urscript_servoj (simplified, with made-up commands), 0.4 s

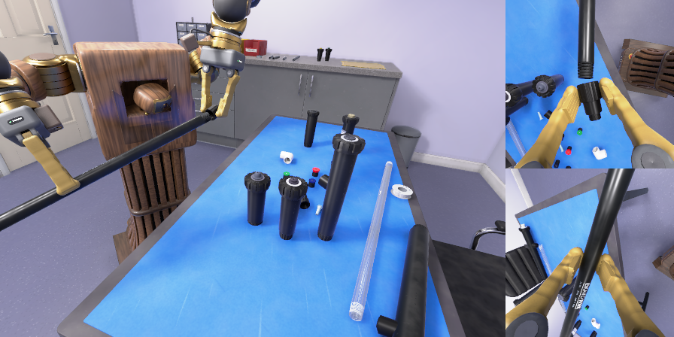R joints 80 53 119 105 78 78 132, 553 -225 179, 50 30 -81, -85 -3 -53, 20. L joints 144 15 43 86 -27 -61 153, 500 67 252, 10 -26 -96, -91 -42 2, 27. Torso joints 244. Camera 999 -163 418, -71 49 -50, 54 84 4
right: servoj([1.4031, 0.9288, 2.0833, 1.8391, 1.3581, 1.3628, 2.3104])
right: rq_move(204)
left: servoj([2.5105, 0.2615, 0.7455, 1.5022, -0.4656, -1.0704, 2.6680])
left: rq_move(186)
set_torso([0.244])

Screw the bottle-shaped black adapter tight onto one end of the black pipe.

right: servoj([1.4041, 0.9287, 2.0835, 1.8400, 1.3577, 1.3638, 2.3109])
right: rq_move(254)
left: servoj([2.4975, 0.2427, 0.7464, 1.4798, -0.4579, -1.0663, 2.6723])
left: rq_move(254)
